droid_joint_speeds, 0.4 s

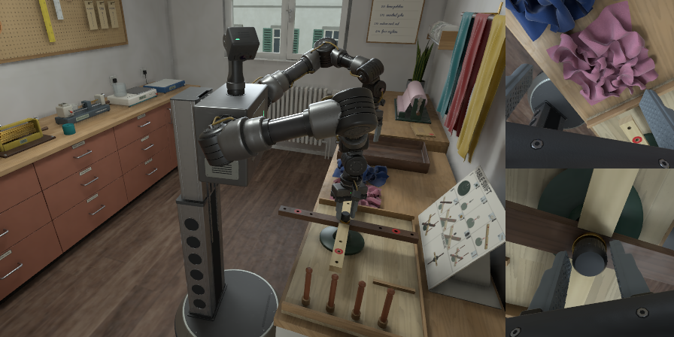R joints 113 7 -128 111 -51 10 -103, 467 -94 127, 0 0 -100, -92 -39 0, 41. L joints 126 36 -129 94 -72 27 0, 551 350 271, 0 0 -100, 61 -79 0, 110. Torso joints 739. Base. Camera 353 -1089 789, -19 87 -45, 98 22 0

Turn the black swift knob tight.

[-0.02, 0.02, 0.03, 0.00, -0.04, -0.01, -0.19, 1.00, 0.00, 0.00, 0.00, 0.00, 0.00, 0.00, 0.00, 0.00, 0.001, 0.000, 0.000, 0.000]
